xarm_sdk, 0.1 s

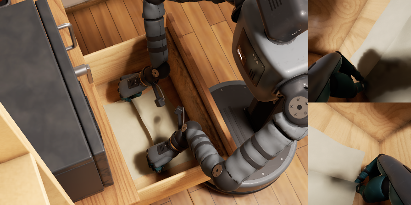R 382 -200 448, -1 -5 -100, 98 -22 0, 0, tips 9 44 122, 17 52 124, 7 45 63, -10 43 56, -22 42 51. L 379 55 448, 5 25 -97, -98 20 0, 0, tips 14 -40 125, 16 -54 126, 6 -44 70, -9 -40 62, -21 -39 56. Camera 580 446 2126, -15 -33 -93, -93 38 1
right.set_servo_cartesian([381.8, -200.4, 448.4, -179.8, 2.9, 77.5])
right.set_gripper_position(0)
right.move_thumb(9.5, 44.2, 121.8)
right.move_index(17.3, 52.3, 124.1)
right.move_middle(6.5, 44.6, 63.2)
right.move_ring(-10.4, 42.6, 56.2)
right.move_little(-21.9, 42.0, 51.1)
left.set_servo_cartesian([378.9, 55.2, 448.0, 180.0, 15.0, -101.8])
left.set_gripper_position(0)
left.move_thumb(14.4, -39.6, 125.2)
left.move_index(16.4, -53.6, 126.2)
left.move_middle(6.3, -43.7, 69.7)
left.move_ring(-9.5, -40.0, 62.1)
left.move_little(-20.8, -39.4, 55.8)

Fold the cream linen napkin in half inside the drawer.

right.set_servo_cartesian([382.4, -200.9, 462.8, -179.8, 3.0, 77.4])
right.move_thumb(20.5, 80.1, 100.1)
right.move_index(24.6, 16.4, 99.4)
right.move_middle(6.5, 44.6, 63.1)
right.move_ring(-10.6, 42.8, 56.1)
right.move_little(-21.2, 41.2, 51.7)
left.set_servo_cartesian([379.1, 56.1, 462.6, 179.9, 15.0, -101.8])
left.move_thumb(21.7, -84.2, 97.5)
left.move_index(26.5, -9.0, 95.3)
left.move_middle(6.3, -43.7, 66.7)
left.move_ring(-9.5, -40.0, 59.1)
left.move_little(-20.8, -39.4, 53.8)
